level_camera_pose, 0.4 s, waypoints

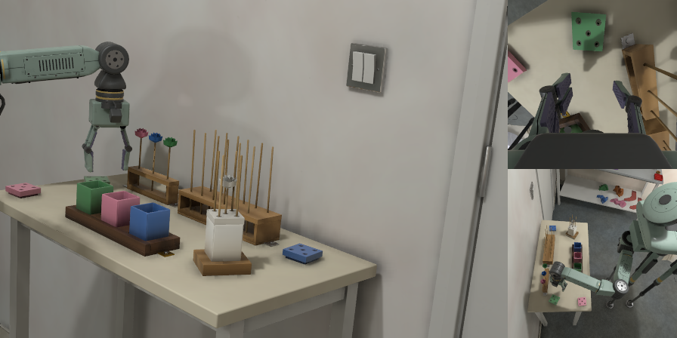R -306 444 1792, 0 100 0, 93 0 36, 70. Base. Camera 520, 2 23 97, 100 -8 0
R424611698500600500593500536070 B500500500

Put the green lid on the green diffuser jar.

R415618716500600500595500531070
